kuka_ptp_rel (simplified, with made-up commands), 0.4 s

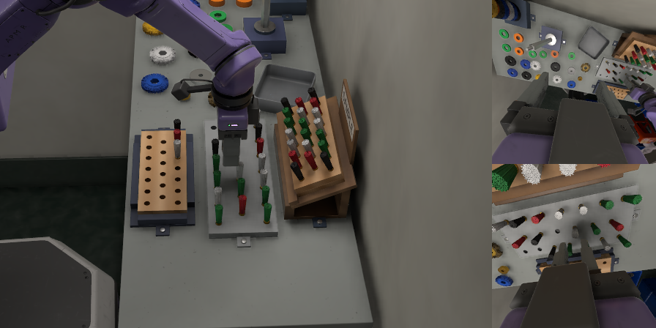R joints 139 4 16 101 -7 -48 40, 507 -165 79, 0 0 -100, -5 -100 0, 27. L joints 140 2 21 53 19 -108 50, 604 159 338, 0 0 -100, 0 -100 0, 94. Torso joints 686. Base. Camera 377 -1230 1082, 11 71 -69, 99 -12 3

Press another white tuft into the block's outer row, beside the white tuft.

R: PTP_REL {A1 -2.89, A2 -0.42, A3 -0.64, A4 -1.55, A5 -0.54, A6 1.75, A7 -0.96}
L: PTP_REL {A1 -0.36, A2 -0.15, A3 0.02, A4 -0.51, A5 0.11, A6 -0.25, A7 0.10}
